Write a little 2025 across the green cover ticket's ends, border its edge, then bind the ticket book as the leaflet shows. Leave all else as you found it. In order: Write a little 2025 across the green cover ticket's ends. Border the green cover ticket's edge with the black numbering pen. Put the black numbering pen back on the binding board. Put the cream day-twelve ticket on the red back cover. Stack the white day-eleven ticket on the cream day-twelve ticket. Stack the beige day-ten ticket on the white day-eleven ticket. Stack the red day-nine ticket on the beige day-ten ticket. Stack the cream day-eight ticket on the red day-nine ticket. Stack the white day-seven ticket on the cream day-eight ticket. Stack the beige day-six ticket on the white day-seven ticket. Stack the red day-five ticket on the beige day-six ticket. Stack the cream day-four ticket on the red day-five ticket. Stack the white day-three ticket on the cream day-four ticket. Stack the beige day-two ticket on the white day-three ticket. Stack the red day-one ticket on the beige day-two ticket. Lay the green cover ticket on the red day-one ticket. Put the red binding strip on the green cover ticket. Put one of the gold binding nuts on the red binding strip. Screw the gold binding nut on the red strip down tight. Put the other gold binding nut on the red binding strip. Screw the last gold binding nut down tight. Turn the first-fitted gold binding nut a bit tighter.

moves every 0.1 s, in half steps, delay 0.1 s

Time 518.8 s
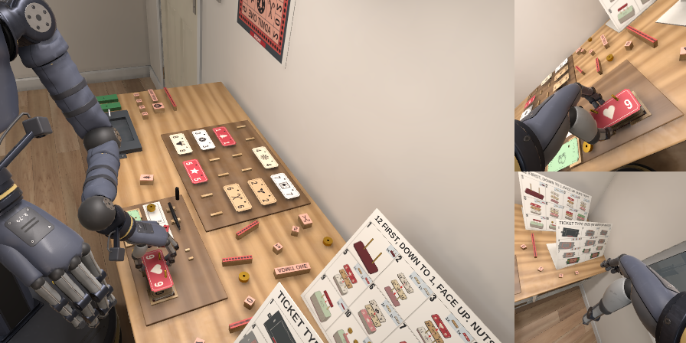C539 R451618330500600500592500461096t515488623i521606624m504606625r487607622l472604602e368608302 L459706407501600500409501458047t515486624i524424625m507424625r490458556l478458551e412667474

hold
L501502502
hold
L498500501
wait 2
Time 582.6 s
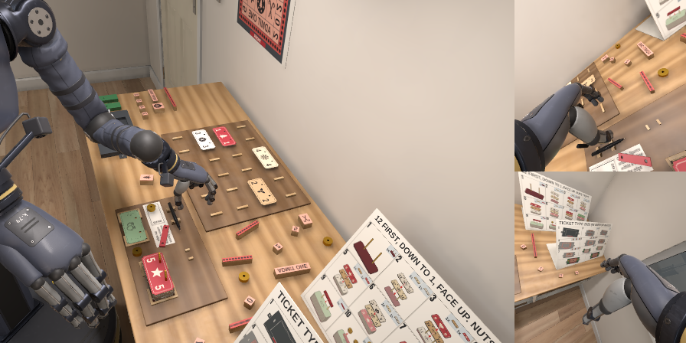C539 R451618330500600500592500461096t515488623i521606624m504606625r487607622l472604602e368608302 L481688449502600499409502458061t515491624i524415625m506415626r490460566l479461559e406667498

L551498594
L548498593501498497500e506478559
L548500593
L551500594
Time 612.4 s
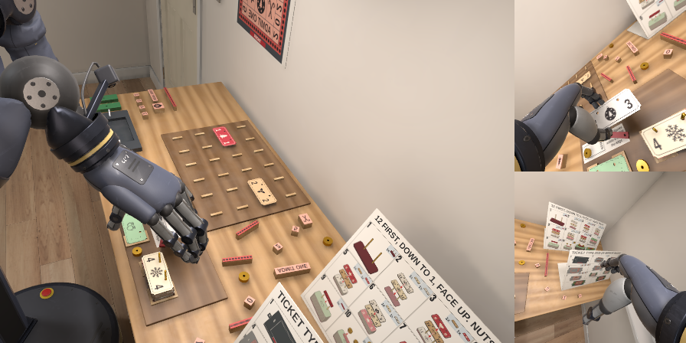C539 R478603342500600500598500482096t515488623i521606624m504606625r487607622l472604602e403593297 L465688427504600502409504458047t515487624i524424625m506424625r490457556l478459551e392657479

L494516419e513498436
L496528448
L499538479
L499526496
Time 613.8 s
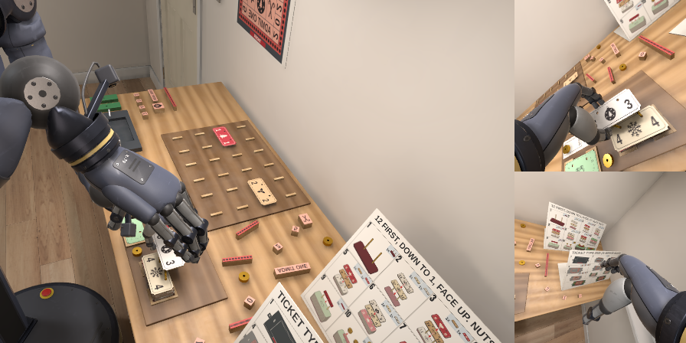C539 R478603342500600500598500482096t515488623i521606624m504606625r487607622l472604602e403593297 L464695415503600501409504458047t514487624i524424625m506424625r490457556l478459551e392657469

L473506465
L475506466
L484510480
L494514494
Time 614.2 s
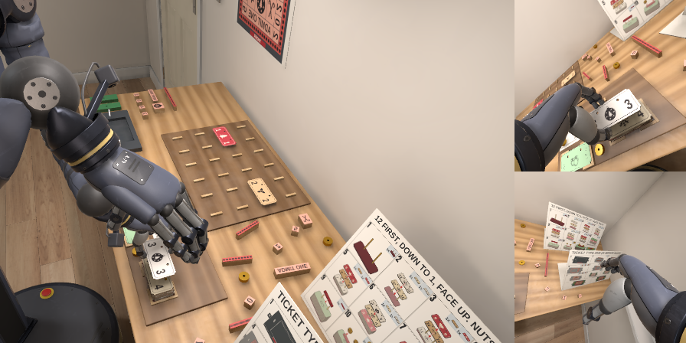C539 R478603342500600500598500482096t515488623i521606624m504606625r487607622l472604602e403593297 L459697407503600501409504459047t514487624i524424625m506424625r490457556l478459551e390657464

L497516499
L500514500
hold
hold
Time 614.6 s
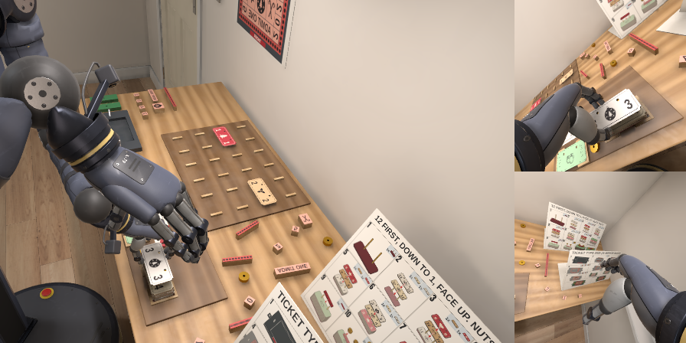C539 R478603342500600500598500482096t515488623i521606624m504606625r487607622l472604602e403593297 L459700407503600501409504459047t514487624i524424625m506424625r490457556l478459551e390658464

hold
hold
hold
L500510500
L500522500
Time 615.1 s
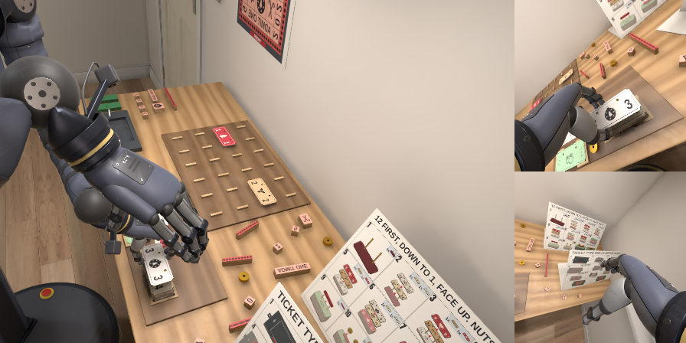C539 R478603342500600500598500482096t515488623i521606624m504606625r487607622l472604602e403593297 L459701407503600501409504458047t514487624i524424625m506424625r490457556l478459551e389658464

L500524500
L500522500
L501516502t502487499
L499508503499498498500
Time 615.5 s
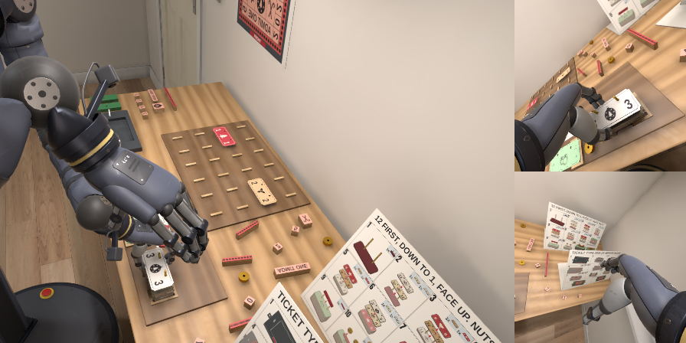C539 R478603342500600500598500482096t515488623i521606624m504606625r487607622l472604602e403593297 L459705407503600501409504459047t514487624i524424625m506424625r490457556l478459551e389658464

hold
L497502499500500500500
hold
L501500497
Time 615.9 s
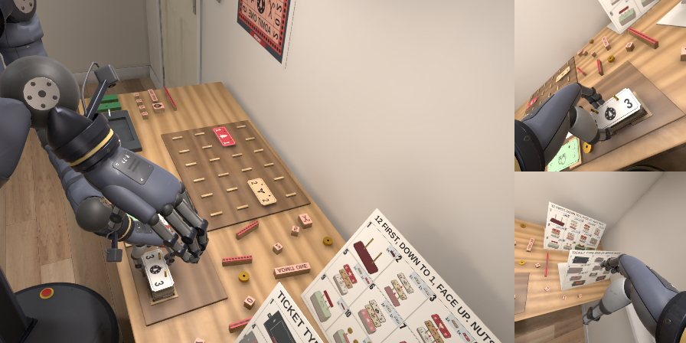C539 R478603342500600500598500482096t515488623i521606624m504606625r487607622l472604602e403593297 L458706407504600501409504458047t515487624i524424625m506424625r490457556l478459551e389658464

hold
L503500501
hold
hold
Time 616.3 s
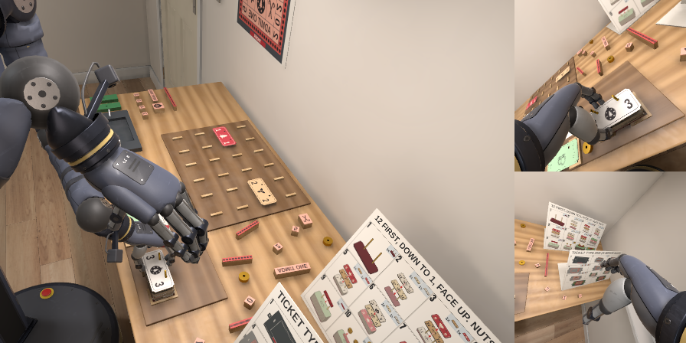C539 R478603342500600500598500482096t515488623i521606624m504606625r487607622l472604602e403593297 L459706407504600501409504458047t515487624i524424625m506424625r490457556l478459551e389658464

L498500501
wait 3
L500500500
hold
Lt500487499i500506499m500506498
hold
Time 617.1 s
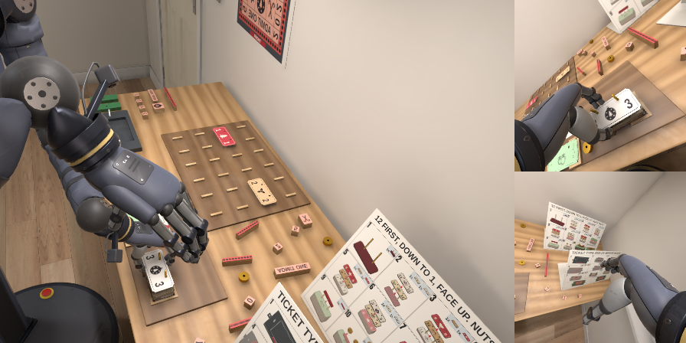C539 R478603342500600500598500482096t515488623i521606624m504606625r487607622l472604602e403593297 L459706407504600501409504458047t515487624i524424625m506424625r490457556l478459551e389658464

L500500500
L500506500
L500510500e506500504
L500508500
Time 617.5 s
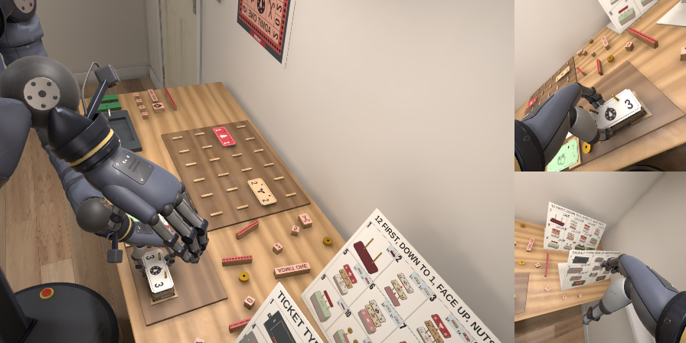C539 R478603342500600500598500482096t515488623i521606624m504606625r487607622l472604602e403593297 L459707407504600501409504458047t515487624i524425625m506425625r490457556l478459551e389658464

hold
hold
Lt501490499i499504499m500504499
Lt500497500i500501500m500501500
Lt500501500i500499500m500499500
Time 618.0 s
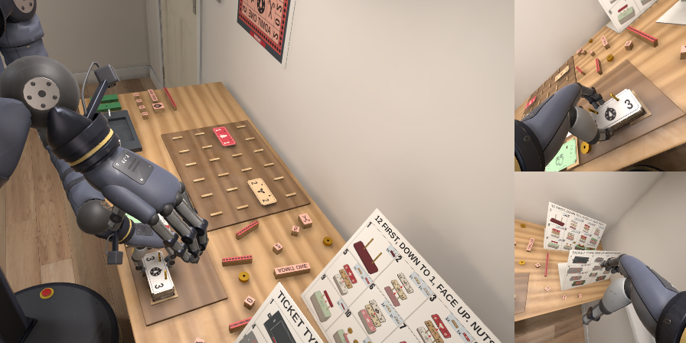C539 R478603342500600500598500482096t515488623i521606624m504606625r487607622l472604602e403593297 L459708407504600501409504458048t515487624i524424625m506424625r490457556l478459551e390658464

Lt500502500i500498500m500498500
Lt500503500i500497500m500497500
Lt500504500i500496500m500496500
Li500493500m500494500r500500503l500501504
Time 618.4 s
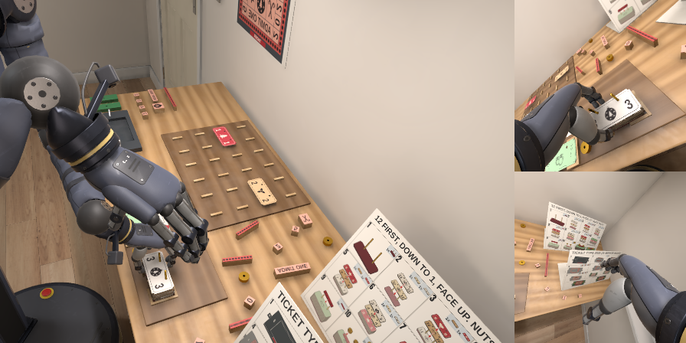C539 R478603342500600500598500482096t515488623i521606624m504606625r487607622l472604602e403593297 L459708407504600501409504458054t514491625i524421625m507421625r490457556l478459551e390658464

Lt500501500m500495500r500501503l500501503
Lr500502507l501502506
Lt501499500r500501504l500500503
Lm500499500l500500503
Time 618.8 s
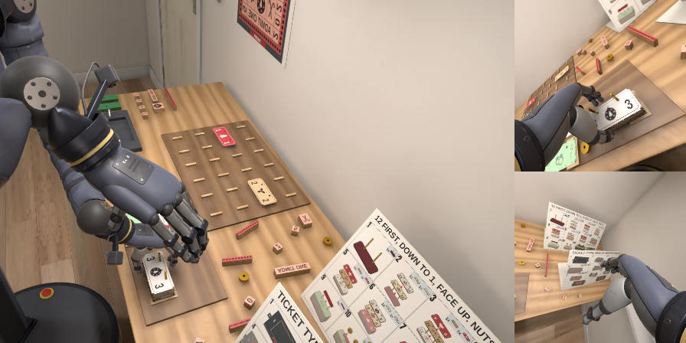C539 R478603342500600500598500482096t515488623i521606624m504606625r487607622l472604602e403593297 L459708407504600501409504458061t515492624i524416625m507416625r490459562l478460556e390658464

Lr500500502l500500502
Lt500499500
Lr500500502
Lr500500502l501500501
L500496500r500500502
L500476500
L501452502r500501501l500501501
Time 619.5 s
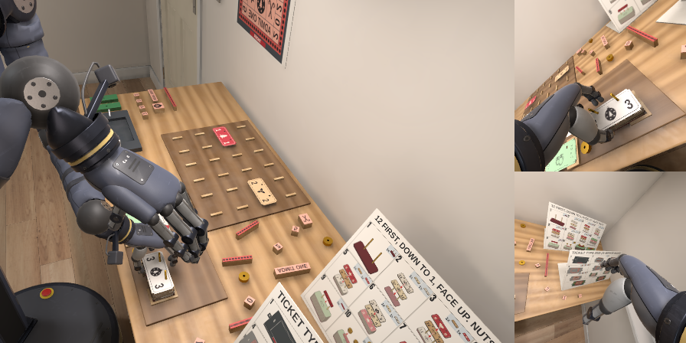C539 R478603342500600500598500482096t515488623i521606624m504606625r487607622l472604602e403593297 L459707407504600501409504458060t515491624i524416625m507416625r490459565l479460559e390658464

L501432504
L505422509
L524436532
L544458557e530496536
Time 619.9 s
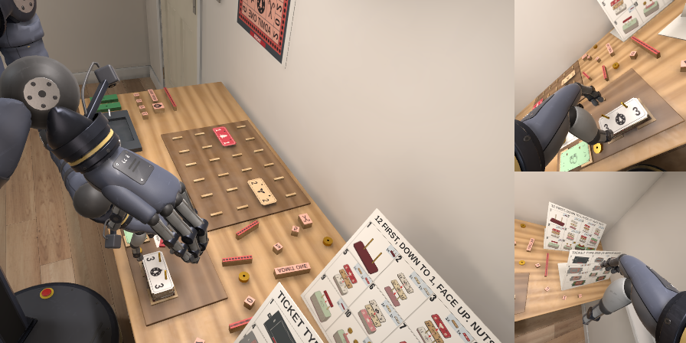C539 R478603342500600500598500482096t515488623i521606624m504606625r487607622l472604602e403593297 L460692408504600501409504458060t515491624i524416625m507416625r490460566l479461560e391657466

L558478573e533494550
L563494582
L563500582e532488559
L562500580e534484560
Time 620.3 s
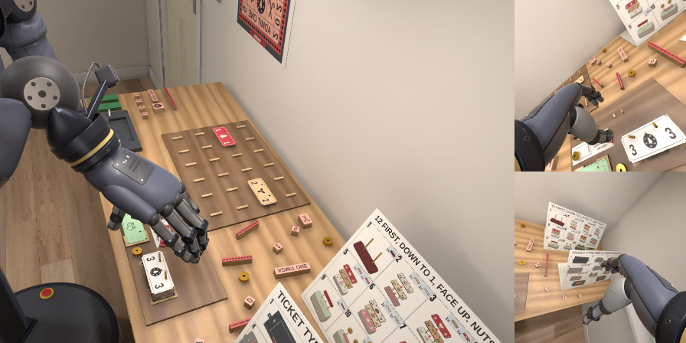C539 R478603342500600500598500482096t515488623i521606624m504606625r487607622l472604602e403593297 L472688425504600501409504458060t515491624i524416625m507416625r490460566l479461560e398656477

L563498582e530484553
L563498582e523486547
L561500582e522484545
L563500582500500500500
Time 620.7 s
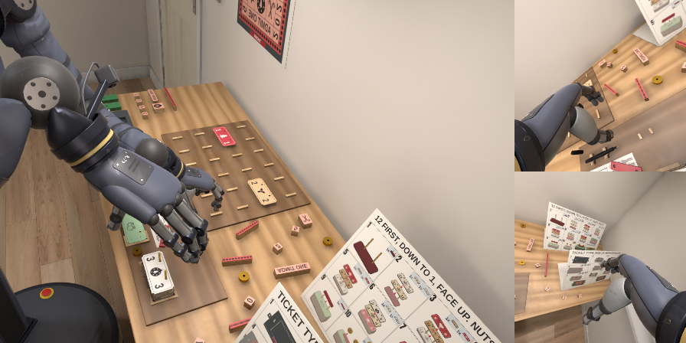C539 R478603342500600500598500482096t515488623i521606624m504606625r487607622l472604602e403593297 L486688443504600501409504458060t515491624i524416625m507416625r490460566l479461560e404652488

L563500582
L561500580
L561500580500500500500
L563498582
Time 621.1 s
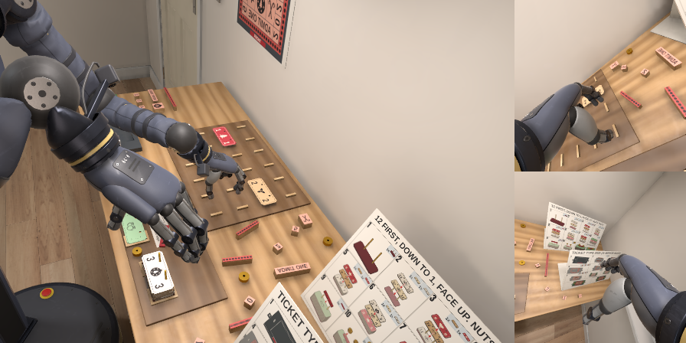C539 R478603342500600500598500482096t515488623i521606624m504606625r487607622l472604602e403593297 L500688461503600501409503458060t515491624i524416625m507416625r490460566l479461560e409648496

L563498582
L561500582e533470527
L561502580e534470524
L559506577
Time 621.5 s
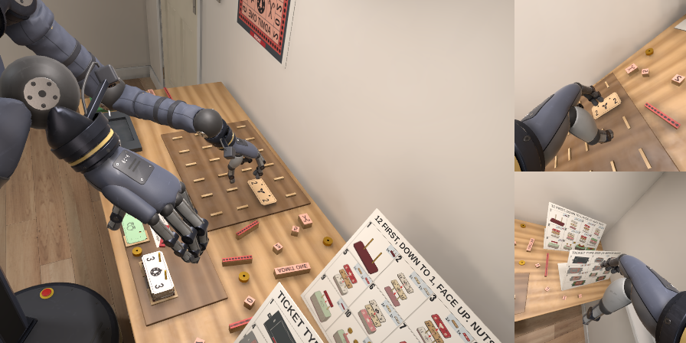C539 R478603342500600500598500482096t515488623i521606624m504606625r487607622l472604602e403593297 L513688479503600501409503458060t515491624i524416625m507416625r490460566l479461560e416641501

L548524564
L539540550
L523556528
L508562510
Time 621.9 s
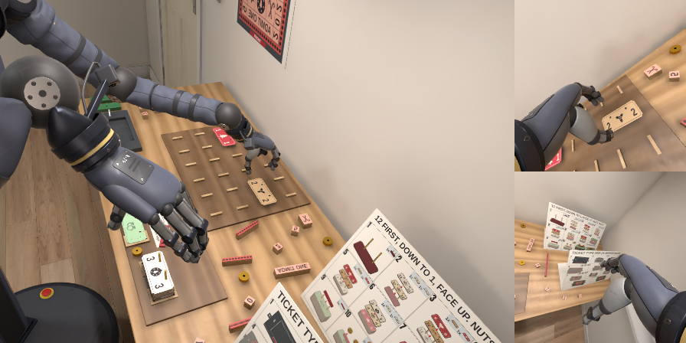C539 R478603342500600500598500482096t515488623i521606624m504606625r487607622l472604602e403593297 L524695492503600501409503458060t515491624i524416625m507416625r490460566l479461560e422638500

L497560499
L497548499
L499528498
hold
